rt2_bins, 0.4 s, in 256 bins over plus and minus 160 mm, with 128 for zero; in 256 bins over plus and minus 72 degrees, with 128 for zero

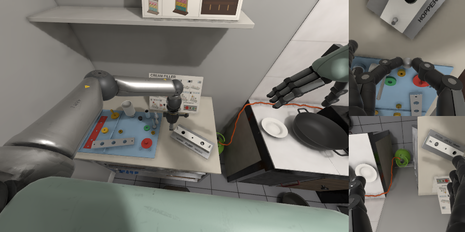R 409 -344 1360, 0 0 -100, 0 100 0, 126, tips 0 -75 145, 23 74 147, 0 74 147, -23 74 147. L 532 70 956, -1 9 -100, -100 -8 0, 12, tips 0 16 144, 23 -78 145, 0 -13 146, -23 -79 145. Base. Camera 129 6 1609, 60 6 -80, 10 -99 0

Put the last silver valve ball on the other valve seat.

0 128 128 128 128 128 128 0 128 128 128 128 128 128 128 128 128 128 128 128 133 69 109 129 128 125 255 128 128 128 128 128 128 128 128 128 128 128 128 128 128 128
